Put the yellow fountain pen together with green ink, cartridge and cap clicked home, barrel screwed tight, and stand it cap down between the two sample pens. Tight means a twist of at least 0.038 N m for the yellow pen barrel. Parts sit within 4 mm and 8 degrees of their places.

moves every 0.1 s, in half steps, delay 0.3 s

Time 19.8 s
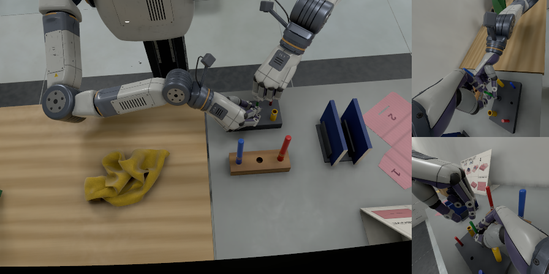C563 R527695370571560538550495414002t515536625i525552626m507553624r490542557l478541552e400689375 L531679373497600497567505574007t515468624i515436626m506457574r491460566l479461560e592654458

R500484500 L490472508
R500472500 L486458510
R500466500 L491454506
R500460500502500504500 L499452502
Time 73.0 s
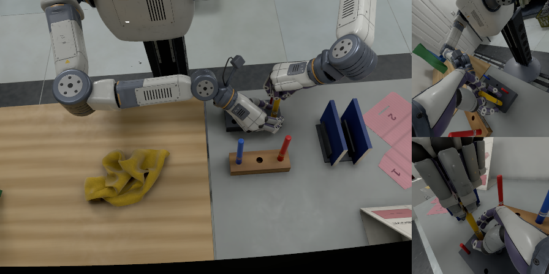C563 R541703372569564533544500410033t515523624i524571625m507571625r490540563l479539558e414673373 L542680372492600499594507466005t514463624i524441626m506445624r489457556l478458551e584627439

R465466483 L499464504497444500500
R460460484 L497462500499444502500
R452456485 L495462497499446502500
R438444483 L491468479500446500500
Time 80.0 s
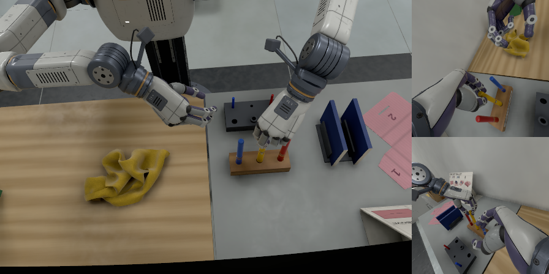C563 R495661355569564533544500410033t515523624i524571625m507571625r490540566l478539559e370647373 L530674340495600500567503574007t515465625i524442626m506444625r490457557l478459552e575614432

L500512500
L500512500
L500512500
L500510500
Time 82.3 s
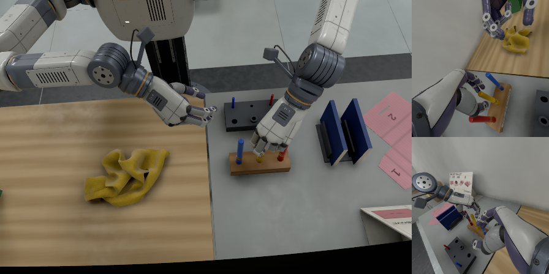C563 R495661355569564533544500410033t515523624i524571625m507571625r490540566l478539559e370647373 L530681340495600500567503574029t515475624i524431626m506432625r490461562l479462556e576616431

L500472500r500500502
L502452501r500499501l500499501
L500436507r500499501e491476516
L499428519r500499501l500499501
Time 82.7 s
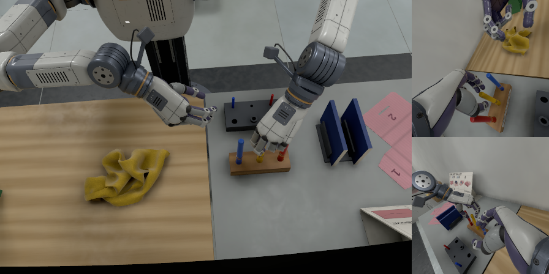C563 R495661355569564533544500410033t515523624i524571625m507571625r490540566l478539559e370647373 L530678340495600500567503574028t515475624i524432626m506432625r490461565l479462558e576616432

L497424535l500500501
L497424549
L496430554
L498446545
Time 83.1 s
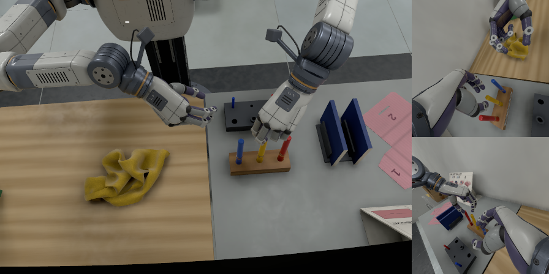C563 R495661354569564533544500410033t515523624i524571625m507571625r490540566l478539559e370647373 L529665343495600500567504574028t515475624i524432626m506432625r490460566l478461559e575611437

L498466528
L499484512
hold
hold
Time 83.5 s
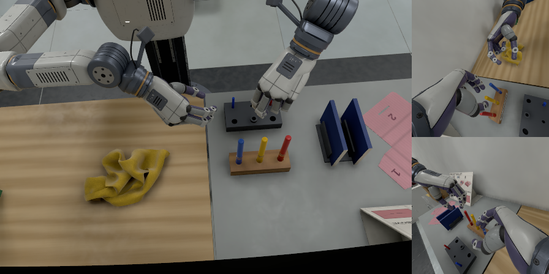C563 R495661355569564533544500410033t515523624i524571625m507571625r490540566l478539559e370647373 L529654352495600500567504574028t515475624i524432626m506432625r490460566l478461559e576610445

L500500500
hold
hold
hold
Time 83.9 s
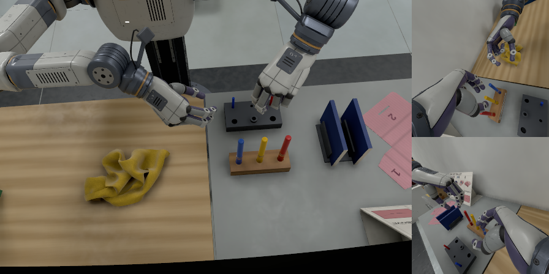C563 R495661355569564533544500410033t515523624i524571625m507571625r490540566l478539559e370647373 L529653352495600500567503574028t515475624i524432626m506432625r490460566l478461559e576610445

hold
hold
hold
hold
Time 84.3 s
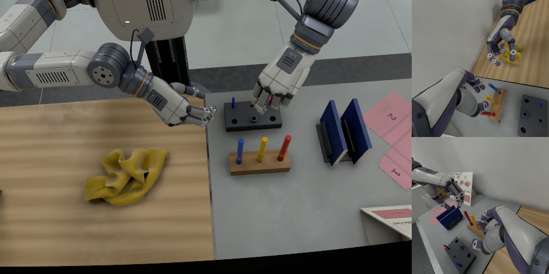C563 R495661355569564533544500410033t515523624i524571625m507571625r490540566l478539559e370647373 L529653352495600500567503574028t515475624i524432626m506432625r490460566l478461559e576610445

hold
hold
hold
hold
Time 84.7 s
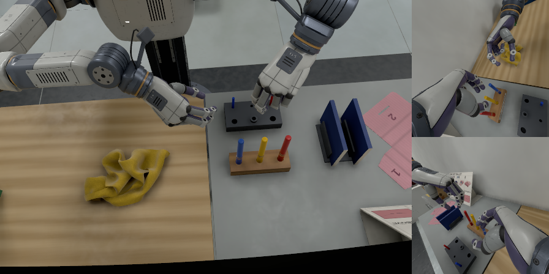C563 R495661355569564533544500410033t515523624i524571625m507571625r490540566l478539559e370647373 L529653352495600500567503574028t515475624i524432626m506432625r490460566l478461559e576610445

done
